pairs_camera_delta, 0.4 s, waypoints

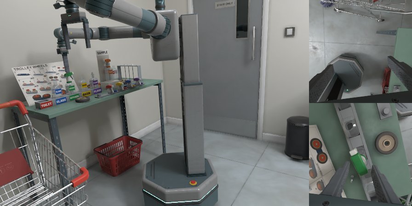R -622 -229 1654, 8 96 27, 44 21 -87, 52. L -401 -297 1216, 8 96 26, -90 -5 44, 128. Base. Camera 1222, -8 -96 -26

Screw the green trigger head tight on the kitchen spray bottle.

R: position x=+1 y=+24 z=+7 rotation rx=-1.1 ry=-10.5 rz=-2.7 grip=-40 | L: position x=+0 y=+0 z=+0 | base forward=+0 left=+0 turn_left=+0.0
